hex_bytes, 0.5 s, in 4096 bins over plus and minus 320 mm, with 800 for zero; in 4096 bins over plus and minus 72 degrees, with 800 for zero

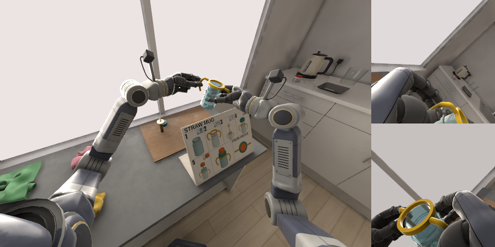R 104 225 433, -94 20 27, 27 -2 96, 53, tips 15 13 124, 21 82 125, 4 82 125, -12 80 121, -27 78 109. L 50 190 462, 99 16 2, 2 1 -100, 4, tips 15 -38 124, 23 -57 126, 6 -57 125, -10 -41 57, -22 -42 52. Base. Head 10 40. Camera 625, 0 65 76, 100 0 0

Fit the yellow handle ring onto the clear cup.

8008008008008008009978008008008008008008008008008008008008008008008048018017FF7FD827FFF8008008008008008008008008008007F57FB800800800800800800800800
